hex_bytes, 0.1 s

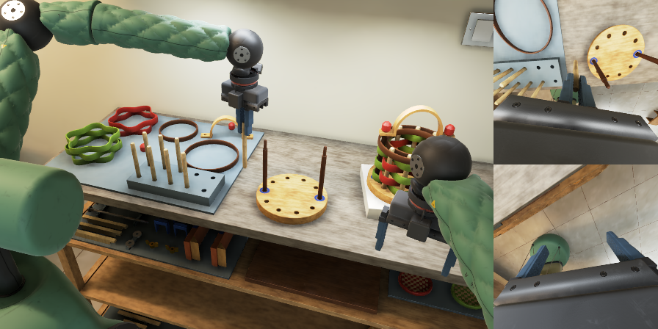R 301 580 540, 0 100 0, 85 0 -53, 110. L -12 523 924, -1 100 0, 80 0 -60, 11. Camera 718, -1 57 82, 100 1 0

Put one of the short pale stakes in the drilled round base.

7FF8018008008008010008B68DA821800800801FFF
